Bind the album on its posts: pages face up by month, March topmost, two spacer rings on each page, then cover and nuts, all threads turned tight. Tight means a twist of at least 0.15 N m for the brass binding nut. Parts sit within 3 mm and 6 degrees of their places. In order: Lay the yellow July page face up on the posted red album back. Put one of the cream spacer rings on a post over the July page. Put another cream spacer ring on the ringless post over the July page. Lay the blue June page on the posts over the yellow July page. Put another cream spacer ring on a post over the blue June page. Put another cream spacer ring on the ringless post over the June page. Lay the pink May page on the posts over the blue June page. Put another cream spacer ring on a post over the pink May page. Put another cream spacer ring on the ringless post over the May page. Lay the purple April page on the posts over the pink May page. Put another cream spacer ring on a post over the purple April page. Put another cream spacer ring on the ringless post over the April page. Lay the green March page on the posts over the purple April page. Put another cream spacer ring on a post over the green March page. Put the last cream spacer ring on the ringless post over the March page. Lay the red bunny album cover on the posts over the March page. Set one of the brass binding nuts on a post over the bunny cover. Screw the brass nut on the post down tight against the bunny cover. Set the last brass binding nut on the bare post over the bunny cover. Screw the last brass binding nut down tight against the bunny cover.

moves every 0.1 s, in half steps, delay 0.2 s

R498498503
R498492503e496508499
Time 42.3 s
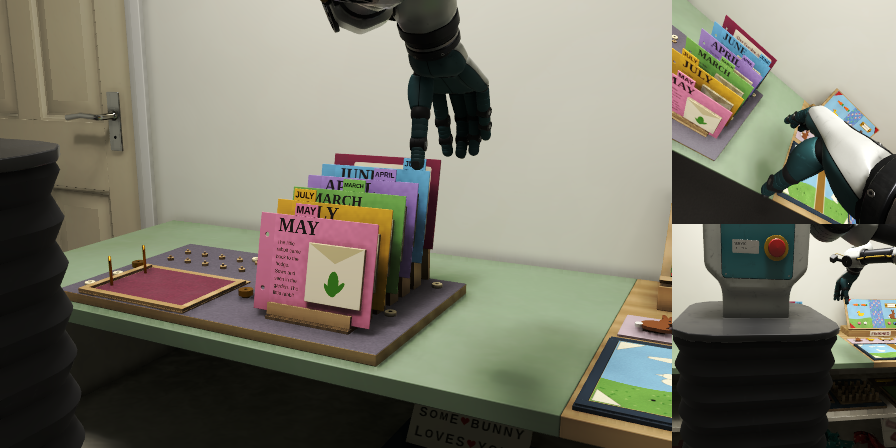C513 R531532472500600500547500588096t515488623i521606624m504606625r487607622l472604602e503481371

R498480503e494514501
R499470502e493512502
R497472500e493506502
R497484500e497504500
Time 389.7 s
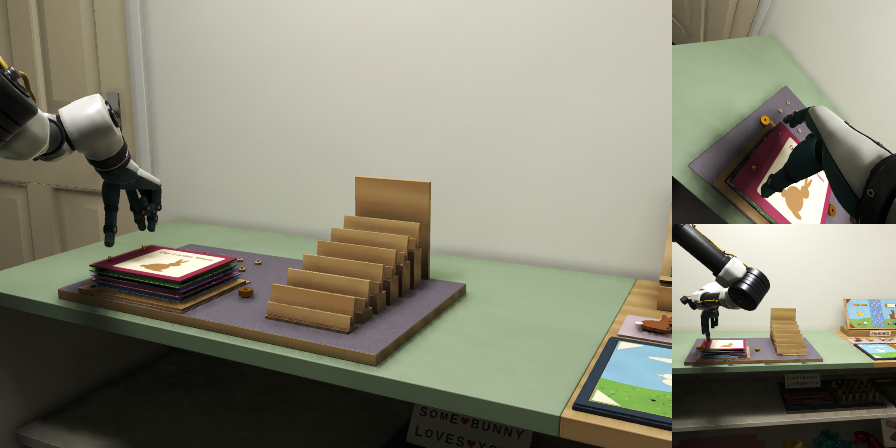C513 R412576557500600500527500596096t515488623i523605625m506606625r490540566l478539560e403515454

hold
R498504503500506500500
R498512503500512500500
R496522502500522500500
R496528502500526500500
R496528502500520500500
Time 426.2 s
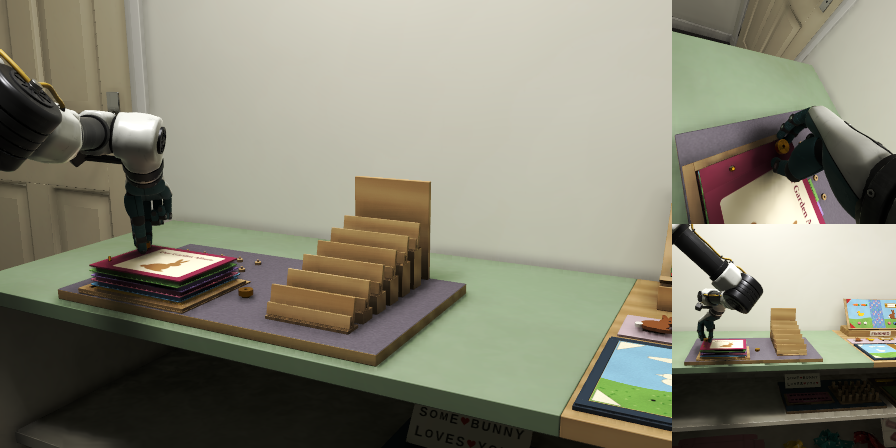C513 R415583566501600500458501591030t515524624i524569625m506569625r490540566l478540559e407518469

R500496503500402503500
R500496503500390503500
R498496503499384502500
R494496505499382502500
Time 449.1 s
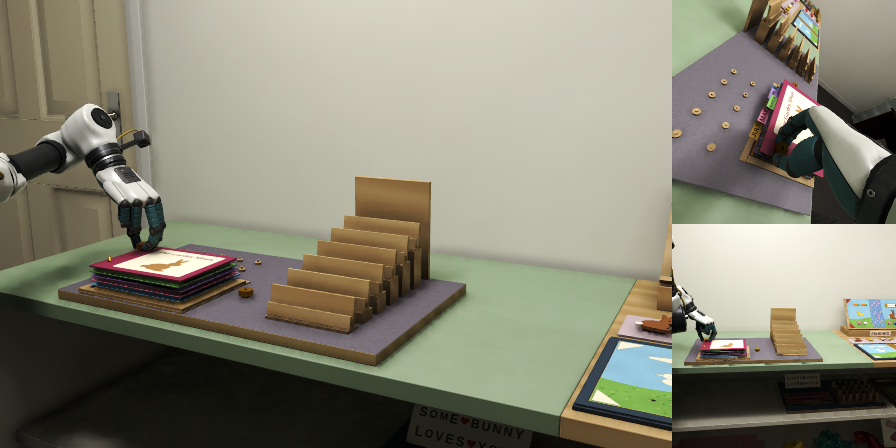C513 R415583567500600500581500442016t514531624i524561625m506563625r490543556l478542551e362543509

R501496498501494498500t503505499i499499500m500498499
R500496500501478498500t500501500i500499500m501500500
R497498500500454500500t499499500i500501499m500502500
R496498499500422500500t500497500i501503500m500505501
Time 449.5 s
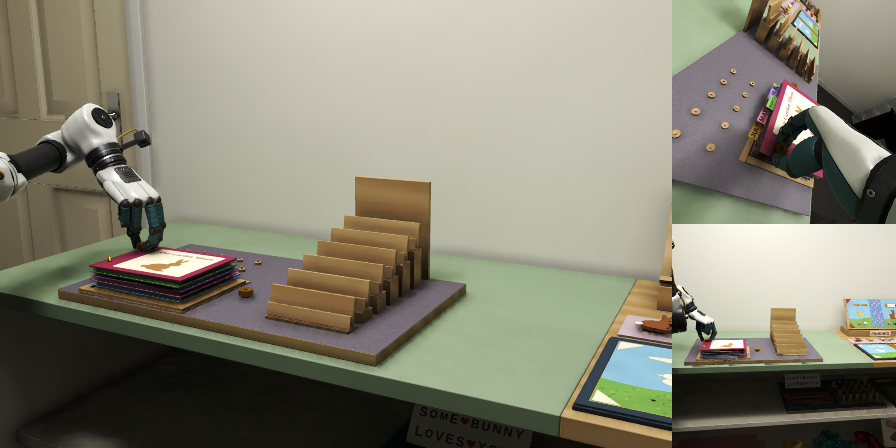C513 R415583567500600500584500446018t515530625i524562625m506562625r490543556l478542551e361544507

R496498499500396500500t500494500i500506500m500506500r500499501l500500501
R497498498501382498500m500506500r500498504l500499504
R498496499501392498500i500504500r500499503l500499503
R500496500501432498500m500501500r500498506l501498505
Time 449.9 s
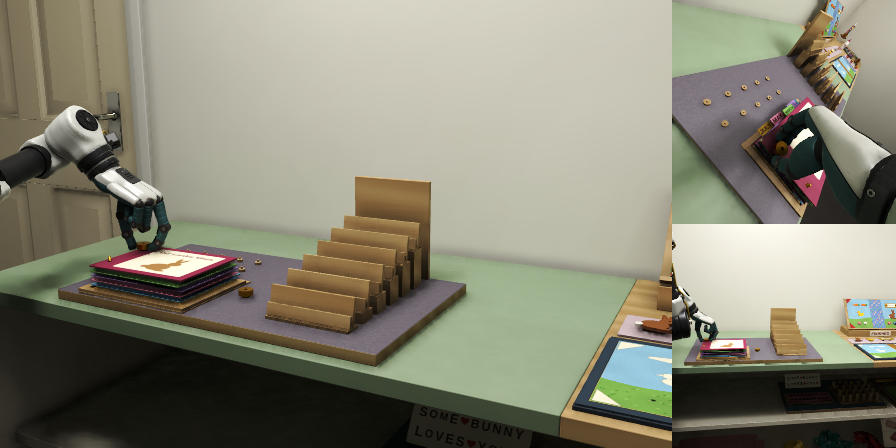C513 R415583567500600500600500504028t514525625i524567625m506569625r490542557l478541552e361546492

R499496502500472500500t501500499r500499504l500499503
R498498503r500500504l500500503
Rr500501503l500500502
Rr500500502
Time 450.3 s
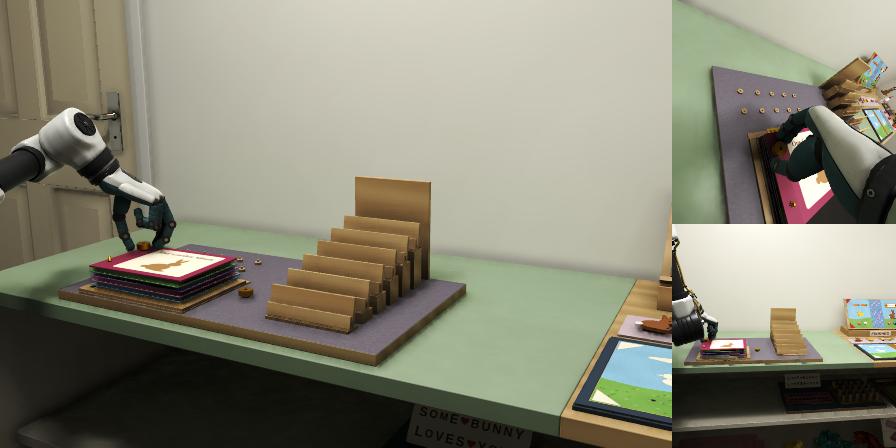C513 R415583567500600500594500534030t515524624i524569625m506570625r490541563l478540557e365545483

Rr500500502l501500501
Rt500506500i500493500m500492500r500499502l501499502
R497498500t500502500i499499500m500499500r500499501
R496498502500502500500t500499500m500499500
Rt500502500i500496500m500495500
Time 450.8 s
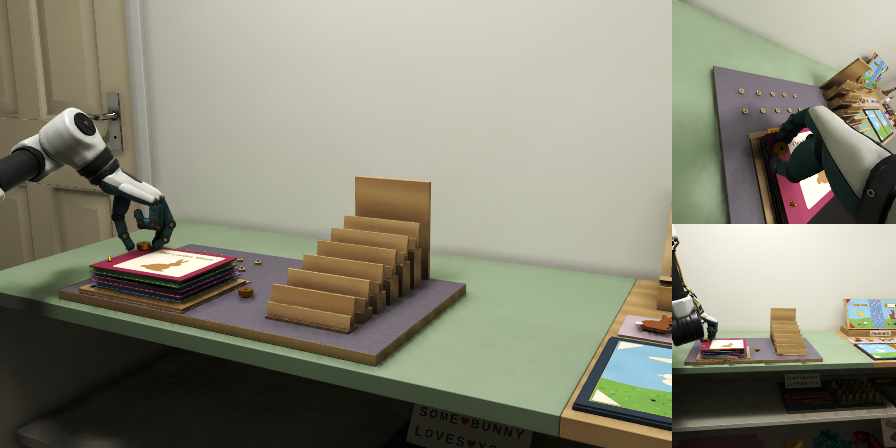C513 R415583567500600500594500534025t515527624i524566625m506566625r490540566l479539559e365545483

Ri500496500m500496500
R500498500500502500500t500508500m500495500
Rt500503501i500496500m500501500
R497498500500504500500t499500500i500499500m500498499
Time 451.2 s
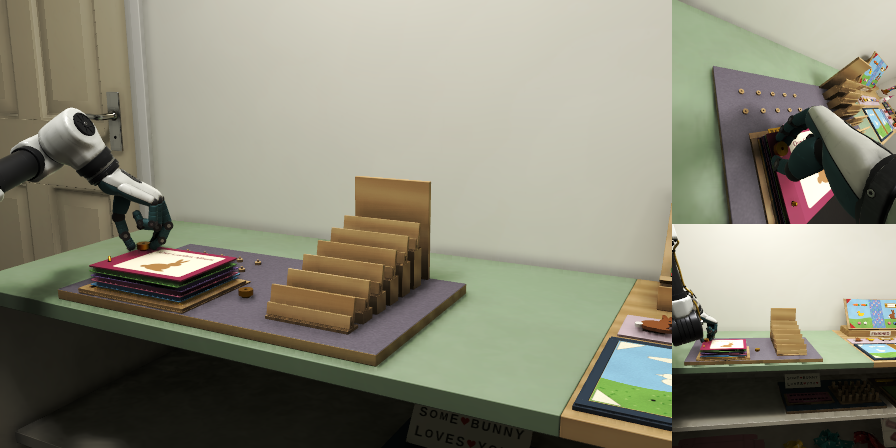C513 R415583567500600500594500533020t515529624i524563625m506564625r490540566l479539560e365545484

R497498500500508500500t501512496i499494498m500493497r500501498l500501498
R497498500500516500500t502520493i498491497m500489496r500500497l501500497
R497498500500526500500t502518494l501500497
R497498500500540500500t502518494r500500497l501500497
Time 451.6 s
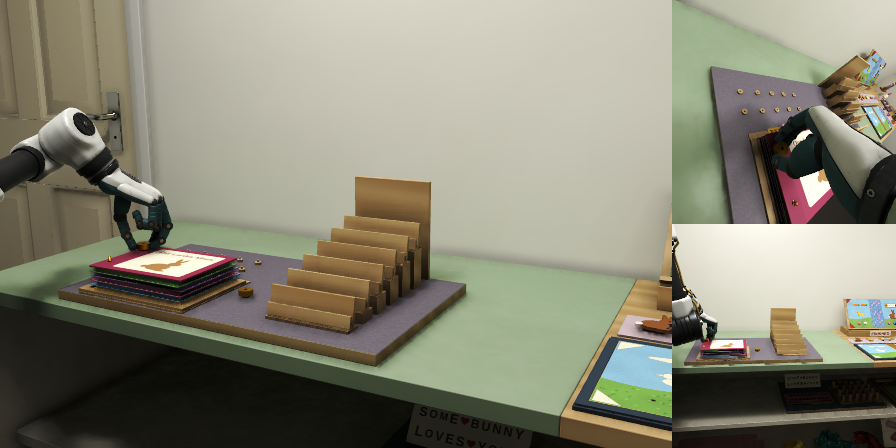C513 R415583567500600500596500529016t515531624i524561625m506563625r490540565l479539559e364545485

R497498500500554500500t503519494m499490496r500500497
R497498500500562500500t504521492i498490496m499489495l500500498
R499498502500564500500t505524491i498489496m499487495r500500497l500500498
R499498502498562499500t505520492i498491496m499489495l500500498
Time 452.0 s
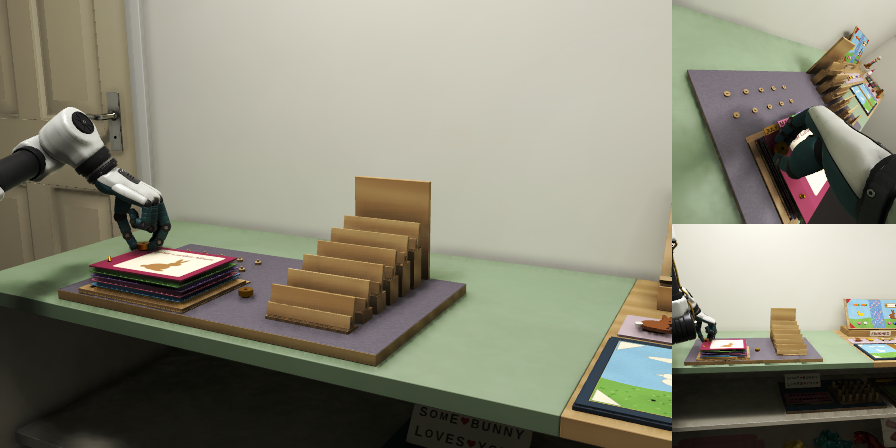C513 R415583567500600500600500501015t514532624i524561625m506563625r491540561l479539555e360546494

R498496499498564499500t505522492i498490496m499488495r500500497l500501498
R498496499500564500500t505519493i499491497m500490496r499501498l500501498
R500496500500556500500t504515495i499492498m500492497
R500496500500534500500r500501499l500501499
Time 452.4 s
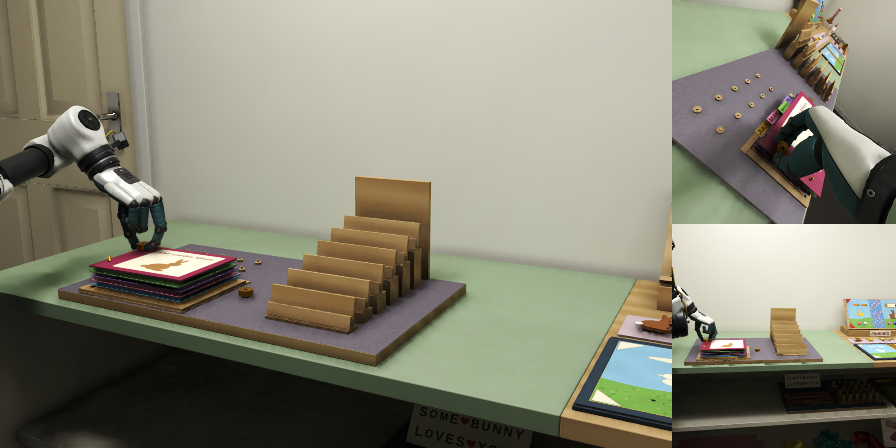C513 R415583567500600500592500460014t515532623i523561625m505562625r491540558l479540553e360544505

Rt504517494i498492497m500491496r500501499l500501499
Rt505519493i498491497m500490496
Rt506521492i498490496m500489495r500501499l500501499
Rt506519493i498491497m500490496
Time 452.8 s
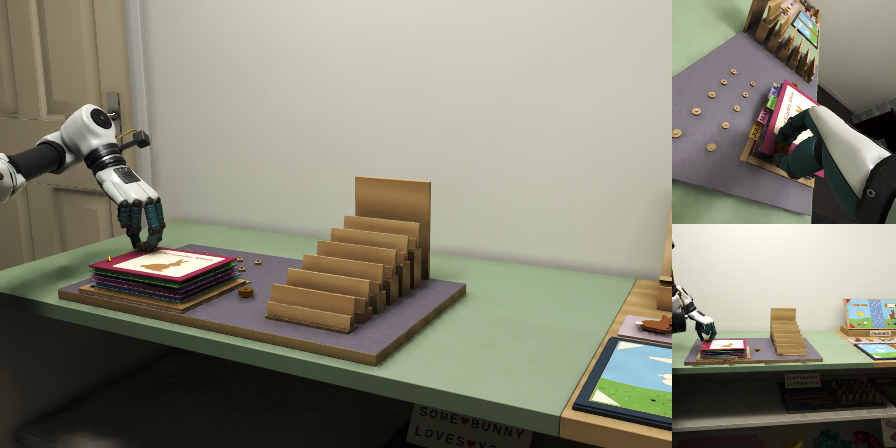C513 R415583567500600500582500442014t513532623i524560625m506562625r490541557l478541551e361543509

R498496499500498500500t502509498i499496499m500495499
R498496499500494500500t500499500i500501500m500501500l500499501
R498496499500482500500t500497500i500503500m500503500r500499501
R497498500500466500500t500496500i500505500m500505500
R497498500500444500500t501495500i500507500m500506500r500499502l501499502
